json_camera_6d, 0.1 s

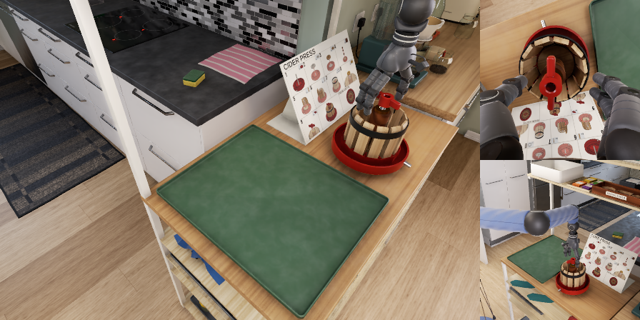R 432 -181 923, 1 72 69, -90 32 -31, 120, tips 0 -72 177, 15 70 178, -15 70 178. Base. Camera 736, -1 -72 -69
{"arm": {"position": [0.432, -0.181, 0.923], "rotation": [0.445, 0.615, -0.651, -0.896, 0.316, -0.313], "gripper": 0.120, "thumb": [0.000, -0.072, 0.177], "index": [0.015, 0.070, 0.178], "middle": [-0.015, 0.070, 0.178]}, "base": [0.000, 0.000, 0.000]}

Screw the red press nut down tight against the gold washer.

{"arm": {"position": [0.428, -0.182, 0.919], "rotation": [0.446, 0.613, -0.652, -0.895, 0.319, -0.312], "gripper": 0.120, "thumb": [0.000, -0.072, 0.176], "index": [0.015, 0.070, 0.178], "middle": [-0.015, 0.070, 0.178]}, "base": [0.000, 0.000, 0.000]}
